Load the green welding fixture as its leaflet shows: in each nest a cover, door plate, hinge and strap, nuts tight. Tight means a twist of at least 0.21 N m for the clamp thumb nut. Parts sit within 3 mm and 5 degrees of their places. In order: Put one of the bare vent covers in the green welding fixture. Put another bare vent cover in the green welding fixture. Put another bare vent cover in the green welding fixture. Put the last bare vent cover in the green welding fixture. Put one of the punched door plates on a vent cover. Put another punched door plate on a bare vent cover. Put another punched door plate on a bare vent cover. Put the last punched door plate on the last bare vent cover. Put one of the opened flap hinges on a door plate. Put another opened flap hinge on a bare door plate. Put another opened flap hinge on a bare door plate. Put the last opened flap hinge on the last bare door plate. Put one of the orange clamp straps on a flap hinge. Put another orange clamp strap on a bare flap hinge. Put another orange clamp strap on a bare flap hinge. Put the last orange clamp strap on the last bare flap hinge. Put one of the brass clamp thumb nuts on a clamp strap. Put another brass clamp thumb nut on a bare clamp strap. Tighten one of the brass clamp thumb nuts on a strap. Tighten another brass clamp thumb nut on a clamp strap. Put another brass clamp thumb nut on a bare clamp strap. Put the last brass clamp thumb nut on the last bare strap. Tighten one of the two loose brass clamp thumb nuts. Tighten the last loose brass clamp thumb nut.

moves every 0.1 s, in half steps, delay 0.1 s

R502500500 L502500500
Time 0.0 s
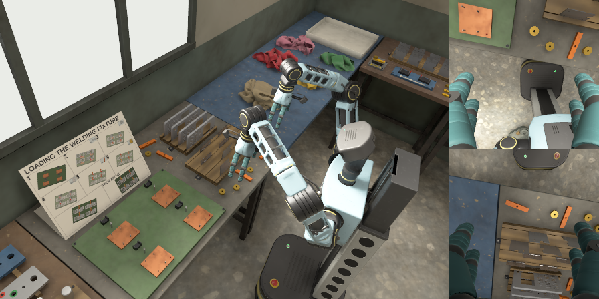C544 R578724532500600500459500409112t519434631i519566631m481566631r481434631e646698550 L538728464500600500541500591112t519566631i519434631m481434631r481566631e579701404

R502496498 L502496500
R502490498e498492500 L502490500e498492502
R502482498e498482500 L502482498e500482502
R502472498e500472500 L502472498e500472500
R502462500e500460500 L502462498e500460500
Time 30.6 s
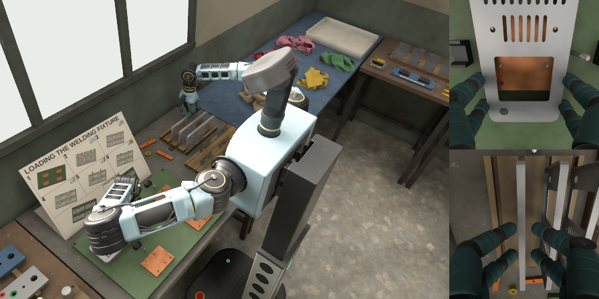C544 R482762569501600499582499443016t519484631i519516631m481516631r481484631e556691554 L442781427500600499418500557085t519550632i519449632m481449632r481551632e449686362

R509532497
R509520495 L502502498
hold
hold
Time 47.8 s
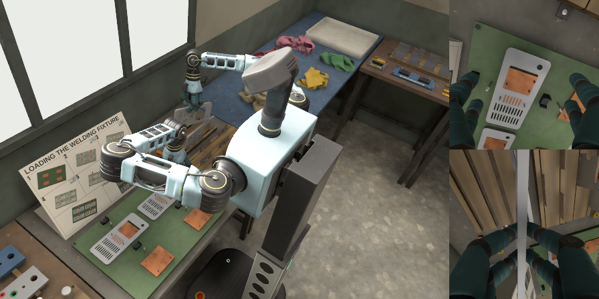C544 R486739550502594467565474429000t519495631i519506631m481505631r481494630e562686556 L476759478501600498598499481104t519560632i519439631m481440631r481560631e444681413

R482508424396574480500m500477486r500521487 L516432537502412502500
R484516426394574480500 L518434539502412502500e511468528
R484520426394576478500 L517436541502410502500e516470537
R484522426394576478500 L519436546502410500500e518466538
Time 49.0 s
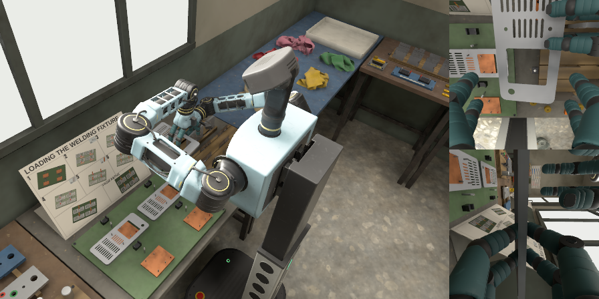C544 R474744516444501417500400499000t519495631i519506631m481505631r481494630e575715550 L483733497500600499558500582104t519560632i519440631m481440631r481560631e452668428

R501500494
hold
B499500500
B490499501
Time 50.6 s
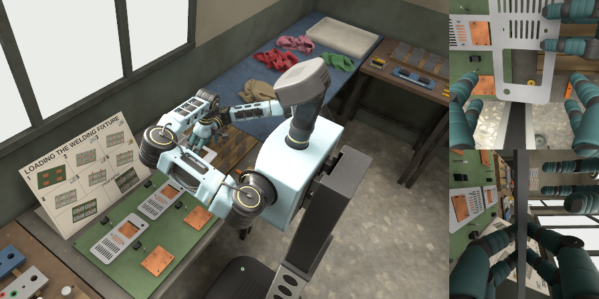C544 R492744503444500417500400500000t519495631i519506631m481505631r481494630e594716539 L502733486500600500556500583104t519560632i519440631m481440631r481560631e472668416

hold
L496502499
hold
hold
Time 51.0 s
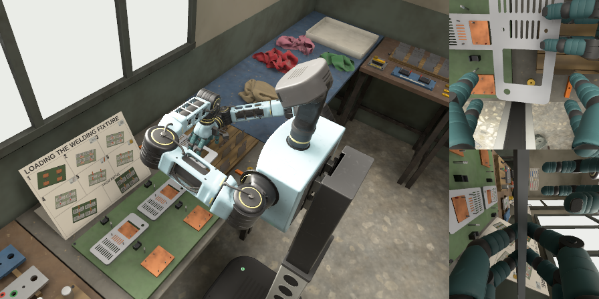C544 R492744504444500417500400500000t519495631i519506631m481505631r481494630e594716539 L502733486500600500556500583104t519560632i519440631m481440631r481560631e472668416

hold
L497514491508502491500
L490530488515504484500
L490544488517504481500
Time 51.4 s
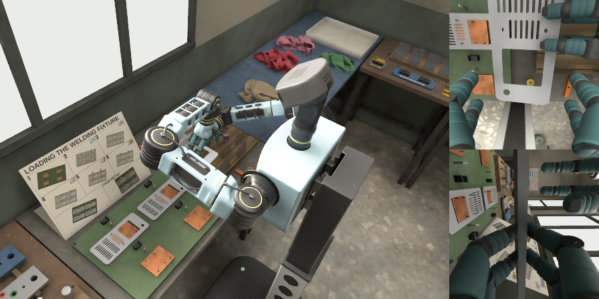C544 R493744504444500417500400500000t519495631i519506631m481505631r481494630e594716539 L502734486503600503557496582104t519560632i519440631m481440631r481560631e471670414

L493550491515502482500
L501546496
L504540499
L506526501
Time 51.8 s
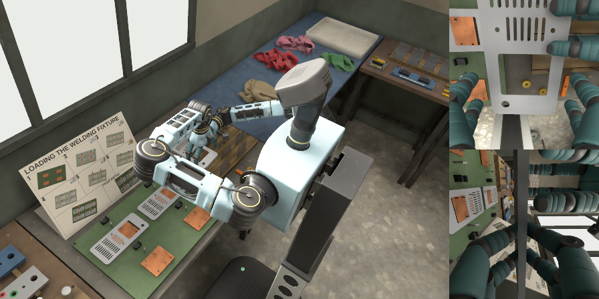C544 R492744503444500417500400500000t519495631i519506631m481505631r481494630e594716539 L501741485510599508557487581104t519560632i519440631m481439631r481560631e468674410

hold
hold
hold
hold
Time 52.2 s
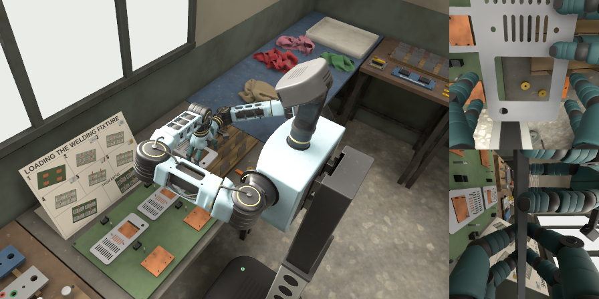C544 R493744503444500417500400500000t519495631i519506631m481505631r481494630e594716539 L502743486511599509557487581104t519560632i519440631m481439631r481560631e468676410

Lt500495499i500506500m500506500r500494500
Lt500489499i500512500m500512500r500488500
Lt500489500i500511500m500511500
Lt500495501i500509501m500509501r500491501
Lt500488501i500521501m500521501r500479501
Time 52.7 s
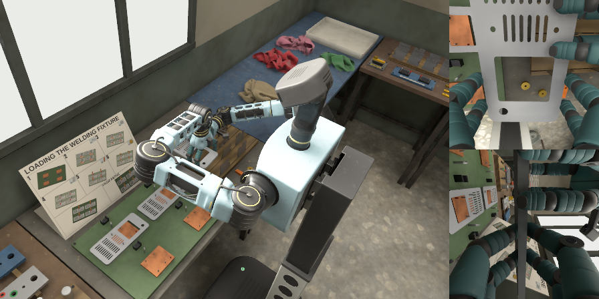C544 R493744503444500417500400500000t519495631i519506631m481505631r481494630e594716539 L502743486511599509557487581088t519552631i519447631m481447631r481552631e468676410

Lt500478501i500535499m500535499r500466499
Lt500477500i500537498m500537498r500464498
Lr500464497
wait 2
Rt500507497i500487493m500488494r500512494
Rt500499500i500499500m500501500r500501500
Rt500498500i500502500m500502500r500498500
Rt500496500i500504500m500504500r500496500
Rt500491500i500509500m500509500r500491500
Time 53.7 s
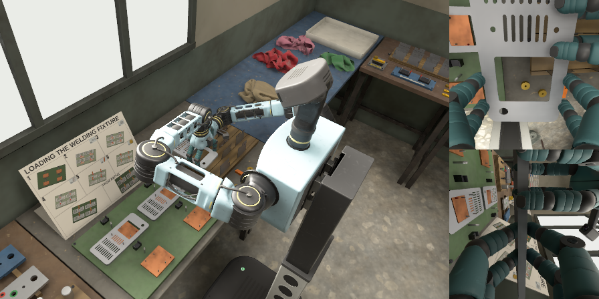C544 R493744503444500417500400500000t519493631i519508632m481508631r481492631e594716539 L502743485511599509557487581085t519551631i519449632m481449631r481551631e468676410

Rt500490500i500508500r500489500
Rt500494500r500493501
Ri500502500r500499501
R504500503r500501500 L494498489
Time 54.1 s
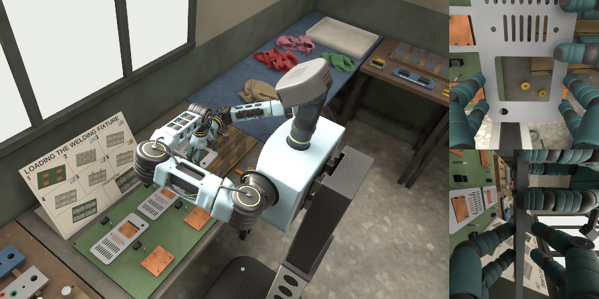C544 R493744503444500417500400500017t519483631i519516632m481516631r481482631e594716539 L502743486511599509557487581085t519551631i519449632m481449631r481551631e468676410

R509504510 L484498473
R520504526502498500500 L471498444500492500500
R533502546506496501500 L458500410500478502500
R538498565522484504500 L452502378497460504500
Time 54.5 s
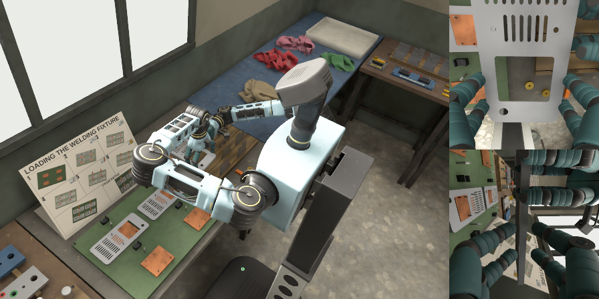C544 R494744506444500417500400500017t519483631i519516632m481516631r481484631e595716539 L499743481511599509556487582085t519551631i519449632m481449631r481551631e467676407

R533496579547466510500 L449504356495442503500
R525494581570450516500 L452508342493428503500
R517492580584438518500 L455514336491416503500e500494342
R510492575592434518500 L457518335491408503500e515498340
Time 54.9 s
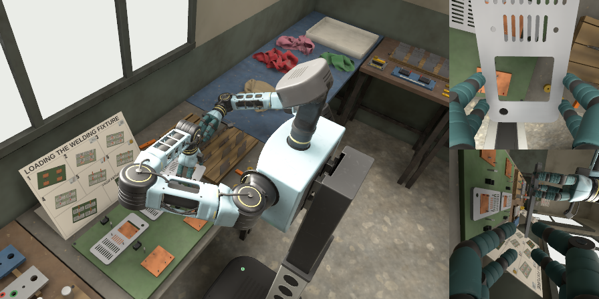C544 R500745517458518411507403477017t519483631i519516632m481516631r481484631e593711542 L491744461506599510529488595085t519551631i519449632m481449631r481551631e462675387

R504492570595432516500 L459524333489402502500
R503494565597432516500 L463530334489400502500
R502496563596432518500 L465540336488398500500
R500498563596432518500 L466552342488400500500
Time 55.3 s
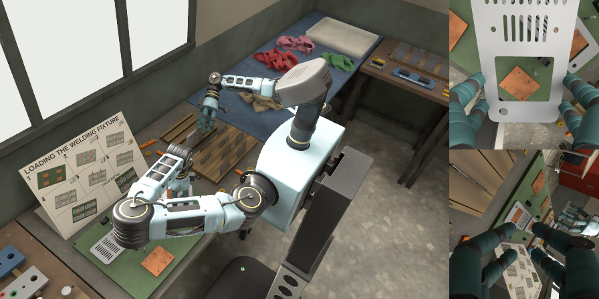C544 R501745528485558420530425441017t519483631i519516632m481516631r481484631e581701543 L484748436501600508480492598085t519551631i519449632m481449631r481551631e465676362

R498500562596432518500 L469566347488404498500
R498504562596432518500 L473586360488412498500
R497512564596432520500 L476608378490420498500
R498526560592436520500 L483618406492436499500
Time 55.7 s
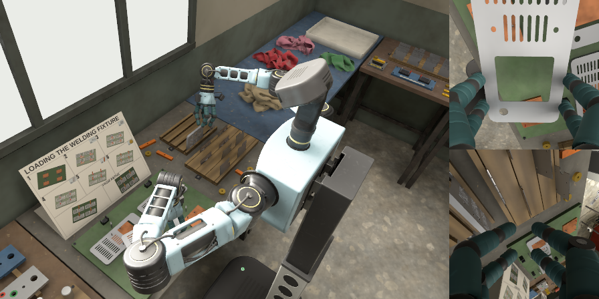C544 R501746538501589454559463428017t519483631i519516632m481516631r481484631e575692544 L478759414500600503435497576085t519551631i519449632m481449631r481551631e477682340

R499544555582442518500 L490614439494454499500
R499546540563454513500 L495590467496472499500
R500534524539470509500 L500556486
hold
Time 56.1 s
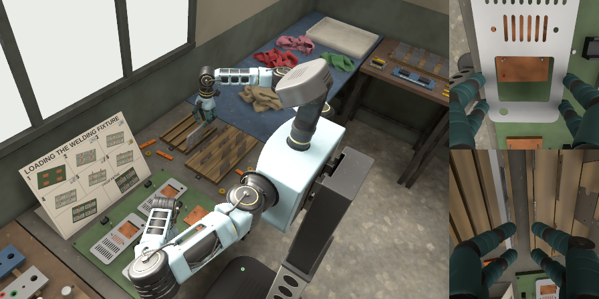C544 R501753548501600496581497441017t519483631i519516632m481516631r481484631e577689545 L476777404501600500418501558085t519551631i519449632m481449631r481551631e480686336

R502506502 L503508496
hold
R502498498502500500500
hold
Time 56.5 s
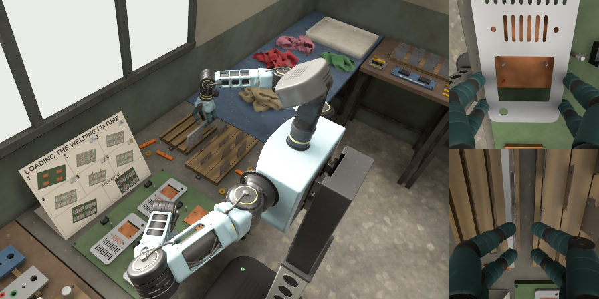C544 R501754548500600500583500444017t519483631i519516632m481516631r481484631e577689545 L476778403501600500418500557085t519551631i519449632m481449631r481551631e480687336

hold
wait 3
R506502501 L504498503
hold
hold
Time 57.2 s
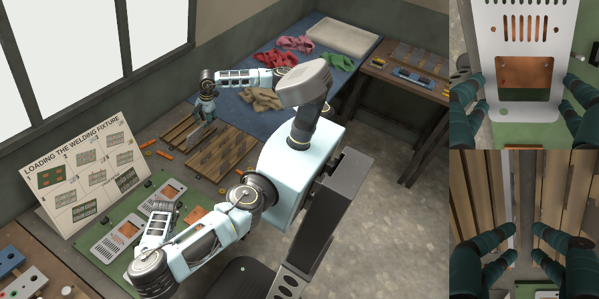C544 R501754548500600500582500443017t519483631i519516632m481516631r481484631e577689545 L476778404501600500418500557085t519551631i519449632m481449631r481551631e480687336

hold
hold
R488510510 L502502498498500502500
R477522518 L504508499495500503500
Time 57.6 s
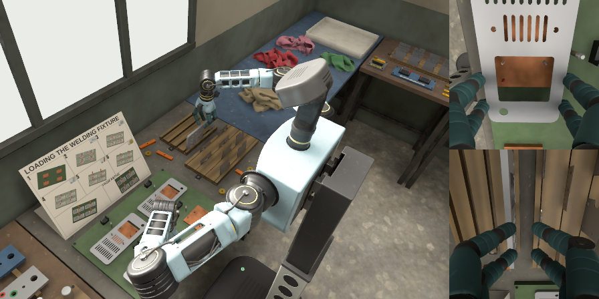C544 R501754548500600500582500443017t519483631i519516632m481516631r481484631e577689545 L476778404501600500418500557085t519551631i519449632m481449631r481551631e480687336

R472540522 L502516500
R477552518 L502520500
R486558510 L502522500
R495556505 L504522499
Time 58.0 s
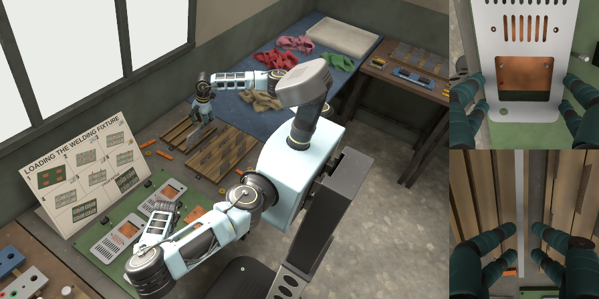C544 R497762551501600499582499443017t519483631i519516632m481516631r481484631e572692542 L476781404499600498418501557085t519551631i519449632m481449631r481551631e478687338

R502544500
R507534495 L502508498
R507520495
hold
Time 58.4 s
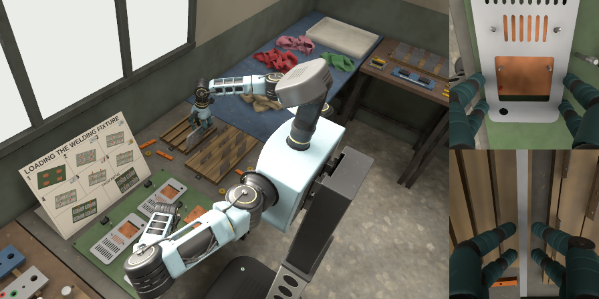C544 R497767551500600500582500443017t519483631i519516632m481516631r481484631e571694541 L476783404499600498418500557085t519551631i519449632m481449631r481551631e477688339

hold
hold
hold
Rt500505500i500494499m500494499r500504500 Lt500483500i500527499m500527499r500472499
Lt500494501i500509501m500509501r500491501
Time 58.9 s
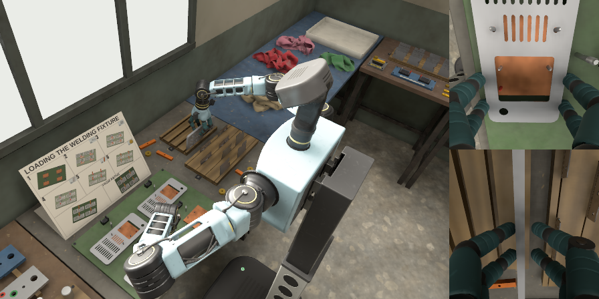C544 R497768551500600500582500443015t519485631i519515631m481515631r481484631e571695542 L476783404499600499418500557085t519551631i519449632m481449631r481551631e477688339

Rt500505500i500494500m500494500r500504500 Lt500501500i500499500m500499500r500501500
Rt500505500i500495500m500495500r500504500 Lt500503500i500497500m500497500r500503500
Rt500505500i500495500m500496500r500504500 Lt500504500i500496500m500496500r500504500
Rt500505500i500495500m500495500r500504500
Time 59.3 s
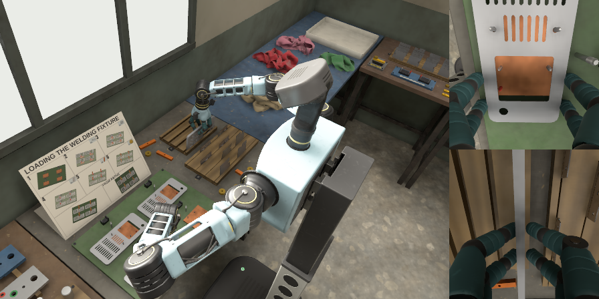C544 R497768551500600500582500443003t519491631i519509631m481509631r481489631e571695542 L476783404499600498418500557091t519553631i519446632m481446631r481553631e477688339

Rt500505500i500496500m500495500r500504500 Li500499500
Rt500500499i500500499m500499500r500504500
Rt500502499i500498499m500499499
Rt500508496i500489495m500490495r500508496
Rt500513494i500480490m500481490r500516491
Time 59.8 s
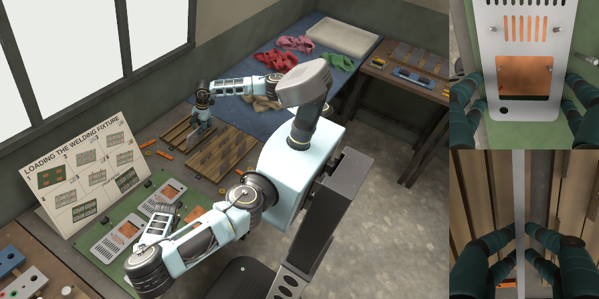C544 R497768551500600500582500443000t519493631i519507631m481507631r481493631e571695542 L476783404499600498418500557095t519556631i519444632m481444631r481555631e477688339

Rt500517492i500475486m500475486r500522487
Rt500516492
Rr500521488
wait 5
R500496500
hold
hold
hold
R502476498 L502474500t500504500i500496500m500497500r500504500
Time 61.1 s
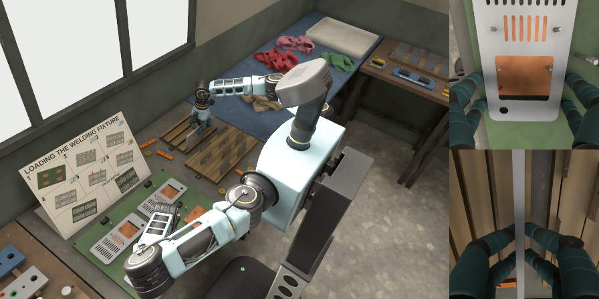C544 R497768551500600500583500444000t519494631i519506631m481505631r481494630e571695541 L476783404499600498418500557095t519556631i519444632m481444631r481556631e477688339

R502452498500502500500 L502444502500502500500t500505500m500496500r500505500
R504418499496504499500 L506406511500512500500i500496500
R503396494488510498500 L510380526500526500500
R506396479466524494500 L518372550500540500500
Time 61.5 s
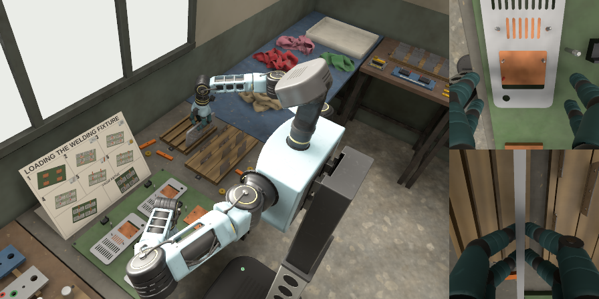C544 R497761551500600499582499443000t519494631i519506631m481505631r481494630e572693542 L476774405499600498419500559104t519561631i519440631m481440631r481560631e479687337

R506406463445540489500 L526376575500552500500
R509432447427550486500 L532388599500564500500
R508452439419556484500 L537402618500570500500e424460613
R509470435416560484500e495526495 L541414629500576498500e425454633
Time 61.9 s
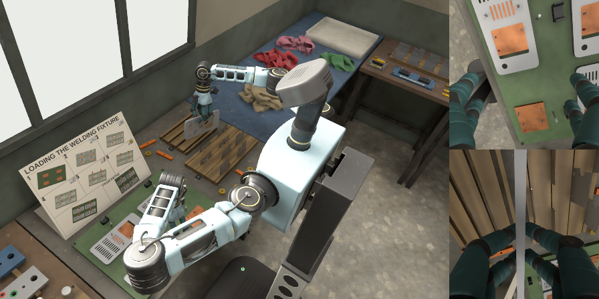C544 R498748545502596473569479431000t519495631i519506631m481505631r481494630e572689543 L480756416498600499438500578105t519561631i519440631m481440631r481561631e476683340

R509480435414560483500 L544426635500580498500e430454650
R509488435414560483500 L547434640500584498500e443456657
R509492435414562483500 L549442642500586498500e459460661
R509496435414562481500 L550448646502586498500
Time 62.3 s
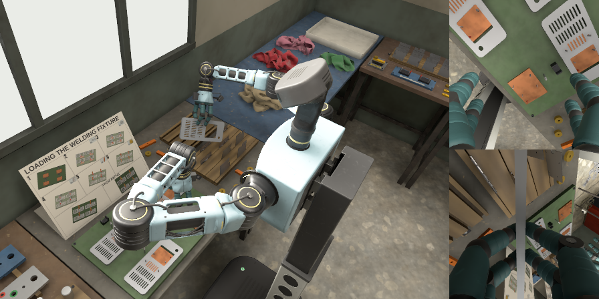C544 R498744534494576435544443430000t519495631i519506631m481505631r481494630e573694542 L486745436499600499475501597105t519561631i519440631m481440631r481561631e465677362

R507498434412562481500 L550454648502586498500
R508502430412560483500 L550458650502582498500
R504504428412562483500 L550462650502578498500
R501504419412562483500 L552466651502572498500
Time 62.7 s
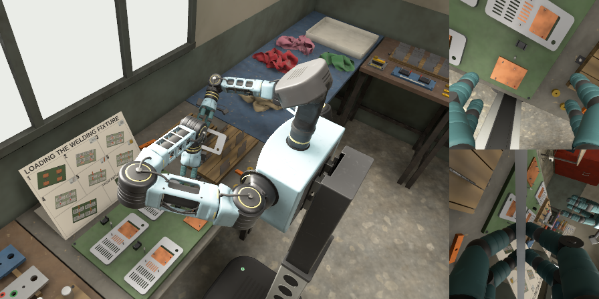C544 R498744523474542413518414453000t519495631i519506631m481505631r481494630e581703543 L493738458499600499518501598105t519561631i519440631m481440631r481561631e463672387

R495504412416560484500 L552470649502564498500
R486504413429550486500 L546476636504554499500
R477502419445538489500 L541482616504542499500
R480502440 L527488578
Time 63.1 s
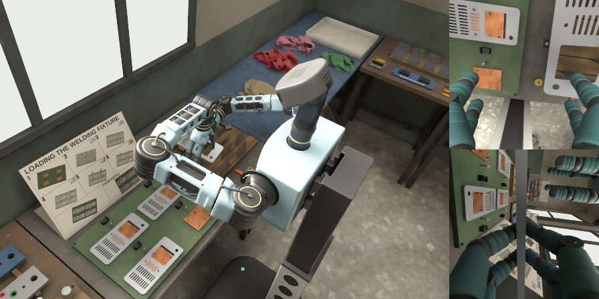C544 R496744511449508414503401489000t519495631i519506631m481505631r481494630e593713541 L500733481500600498549502587105t519561631i519440631m481440631r481561631e468672409

L517494543504514499500
hold
R499500492496502499500 L503498505
hold
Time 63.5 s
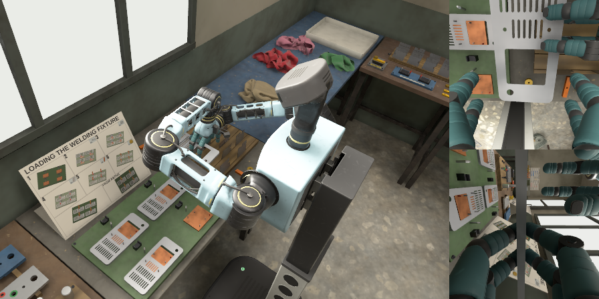C544 R493744505444501417500400499000t519495631i519506631m481505631r481494630e596717539 L503733488500600500557500582105t519561631i519440631m481440631r481561631e473672418

hold
L500522498505500495500
L498546498510500489500
Rt500515493m500478487r500522487 L498560498
